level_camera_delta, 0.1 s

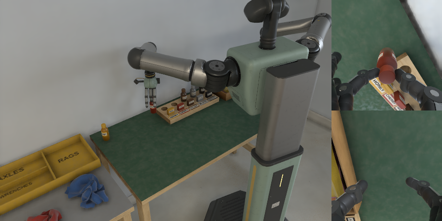R 546 933 1651, 0 100 0, 57 0 -82, 61, tips 0 -40 145, 23 101 131, 0 39 147, -23 103 129. L -135 929 1487, -1 100 -1, 6 1 100, 20, tips 0 20 144, 23 -78 145, 0 -17 146, -23 -84 143. Base. Camera 1083, -3 57 82, 100 6 0

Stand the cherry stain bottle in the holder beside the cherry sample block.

R500500500500500500501i500502498m500501500r500500500 L521498519501483500485t500486494i500500500m500522491r500495497 B500500500
